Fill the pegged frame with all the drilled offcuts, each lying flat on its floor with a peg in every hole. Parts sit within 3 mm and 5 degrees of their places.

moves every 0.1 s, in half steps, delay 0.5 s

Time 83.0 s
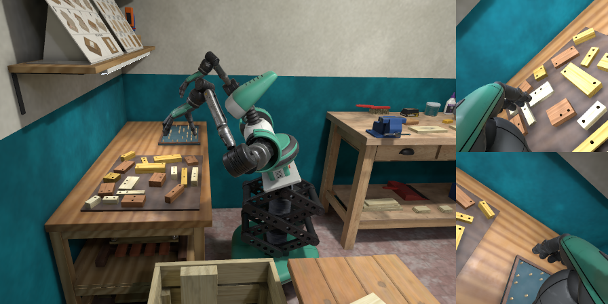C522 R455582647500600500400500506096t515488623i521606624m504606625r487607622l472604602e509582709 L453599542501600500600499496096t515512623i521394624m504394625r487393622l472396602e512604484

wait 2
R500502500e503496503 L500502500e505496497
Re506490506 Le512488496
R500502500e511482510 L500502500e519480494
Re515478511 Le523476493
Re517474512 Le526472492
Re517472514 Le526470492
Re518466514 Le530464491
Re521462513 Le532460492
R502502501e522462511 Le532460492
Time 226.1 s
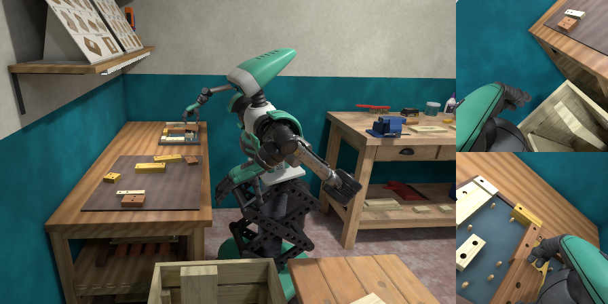C522 R445639719500600499400500492052t515517625i524584626m506585625r490542556l478542551e541570688 L512612433499600500600501492096t515512623i521394624m504394625r487393622l472396602e594614458

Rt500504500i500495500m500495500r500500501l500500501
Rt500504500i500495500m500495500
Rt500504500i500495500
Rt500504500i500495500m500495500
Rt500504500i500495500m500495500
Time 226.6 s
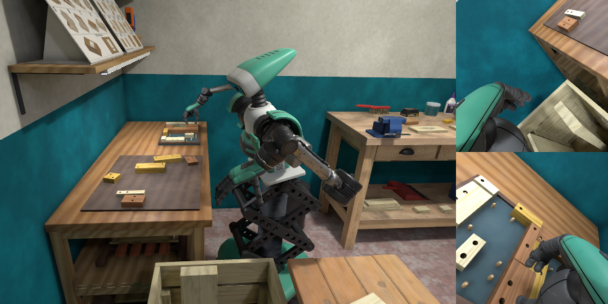C522 R445639719500600500400500492039t515522625i524575625m506577625r490540566l479539559e541570688 L512612433500600500600501492096t515512623i521394624m504394625r487393622l472396602e594614458

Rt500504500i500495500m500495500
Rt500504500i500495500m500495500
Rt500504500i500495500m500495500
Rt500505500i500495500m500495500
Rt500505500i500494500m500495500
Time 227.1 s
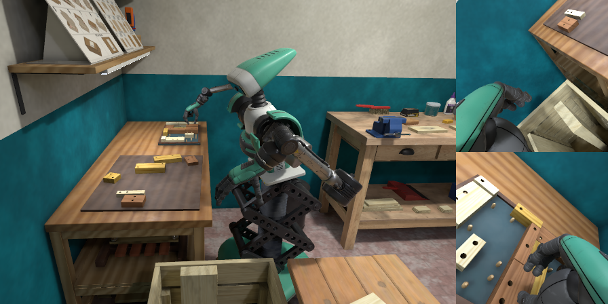C522 R445639719500600500400500492026t515528625i524568625m506570625r490540566l478539560e540570688 L512612433499600500600501492096t515512623i521394624m504394625r487393622l472396602e594614458

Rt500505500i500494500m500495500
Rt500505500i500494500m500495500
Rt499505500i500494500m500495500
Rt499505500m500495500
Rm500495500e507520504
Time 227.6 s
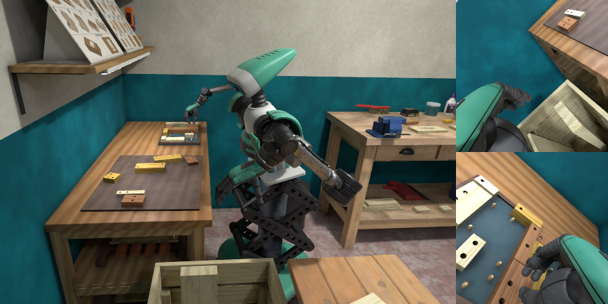C522 R445639719500600500400500492011t515534625i524560626m506562625r490540566l478539560e540570688 L512612433499600500600501492096t515512623i521394624m504394625r487393622l472396602e594614458

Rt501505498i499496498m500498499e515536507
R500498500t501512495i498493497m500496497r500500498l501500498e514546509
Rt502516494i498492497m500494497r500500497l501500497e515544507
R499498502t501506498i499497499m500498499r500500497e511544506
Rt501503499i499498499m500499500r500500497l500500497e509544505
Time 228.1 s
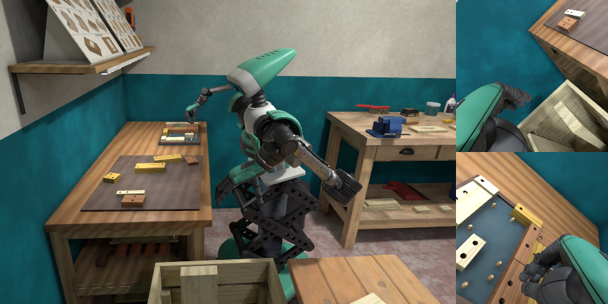C522 R445639719500600500400500492000t515541625i524552626m506554625r490540566l478539560e540570688 L512612433499600500600501492096t515512623i521394624m504394625r487393622l472396602e594614458

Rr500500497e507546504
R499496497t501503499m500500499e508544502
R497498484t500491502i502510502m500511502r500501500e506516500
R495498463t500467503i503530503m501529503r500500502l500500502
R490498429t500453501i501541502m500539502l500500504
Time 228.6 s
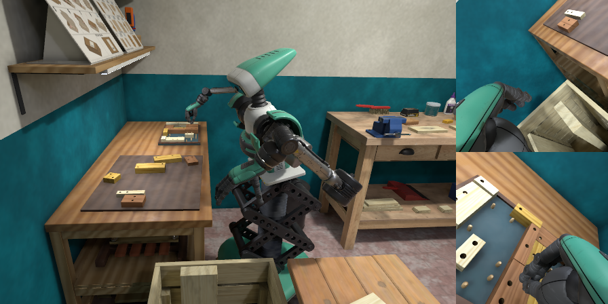C522 R445639719500600500400500492000t515544624i524551625m507552625r490540563l479539557e544580690 L512612433499600500600501492096t515512623i521394624m504394625r487393622l472396602e594614458

R487496399t500461498i499535498m499535498r500500502
R484496377502502501500i497521496r500500502
R482496368r500500502l500500501
R479496365r500500502
R479496365r500500502e478486503
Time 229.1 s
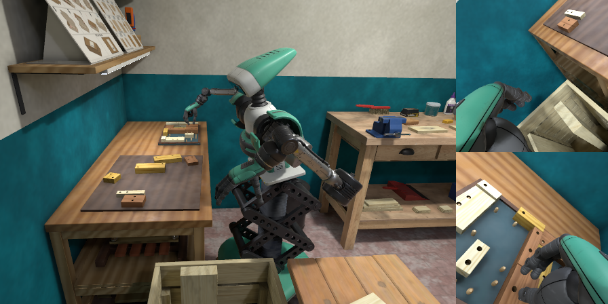C522 R444639715500600499400500492034t515523627i526571629m507573628r490540562l479539556e545586690 L511612433499600500600501492096t515512623i521394624m504394625r487393622l472396602e595614458

R480498363498502499500e470492507
R482498363e456502511
R481498365
R479496365
R479498365497502501500
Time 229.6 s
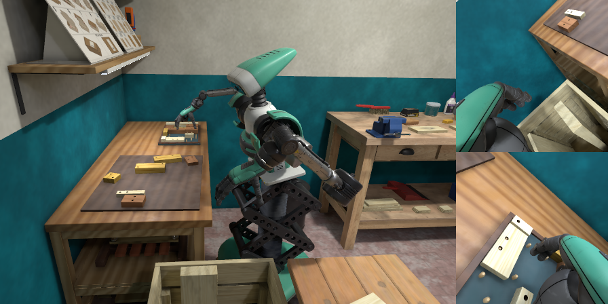C522 R439638684500600501400500493092t515493624i523600625m506600625r490540565l478539559e547580689 L512612433500600500600500492096t515512623i521394624m504394625r487393622l472396602e595614458

R479498365
R481500365
R481498365500502500500
R481500365
R479500365
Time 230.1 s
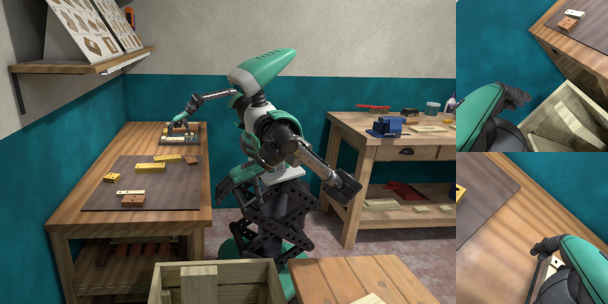C522 R434638650500600500400500493093t515493624i523600625m506601625r490540566l478539559e534580692 L512612433499600500600501492096t515512623i521394624m504394625r487393622l472396602e594614458

R479500365e357560430
R480500363e364552413
R480500363499502502500e376542398
R482502362e389534388
R482504362e405518380
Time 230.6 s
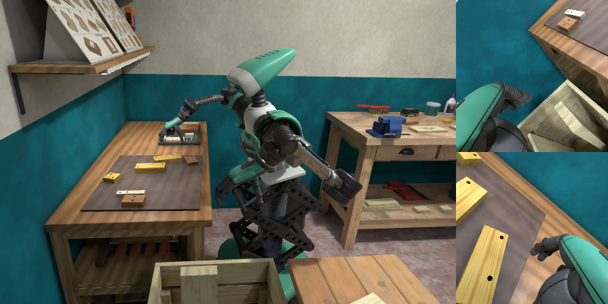C522 R429638616500600500400500495093t515493624i523600625m506601625r490540566l478539559e504591690 L512612433500600500600500492096t515512623i521394624m504394625r487393622l472396602e594614458

R482504363e418512376
R482504363500500500500e434508373
R482508363e448510369
R482506363e461504367
R482508363497500501500e473502369
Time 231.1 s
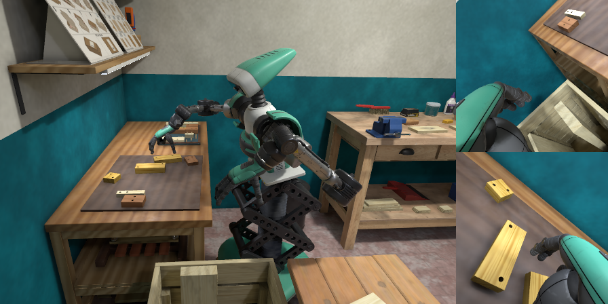C522 R423638582500600500400500496093t515493624i523600625m506601625r490540566l478539559e471603668 L511612433500600500600500492096t515512623i521394624m504394625r487393622l472396602e594614458

R482506363497502501500e486496369
R482508363e497492367
R482508363e511490365
R481510365e523484365
R481514372e533468368
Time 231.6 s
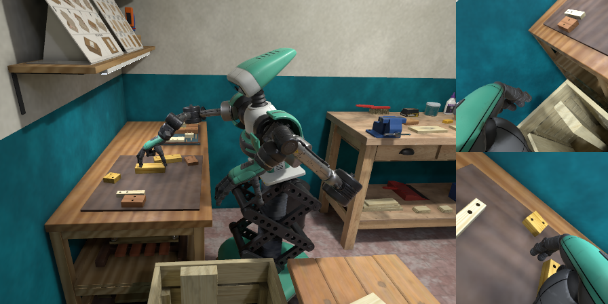C522 R418640548501600501400501496093t515493624i523600625m506601625r490540566l478539559e455605636 L511612433500600500600500492096t515512623i521394624m504394625r487393622l472396602e594614458

R483518385e540458376
R489522418497500501500e538474409
R492524455e528494448
R495518484e513506481
R497508497
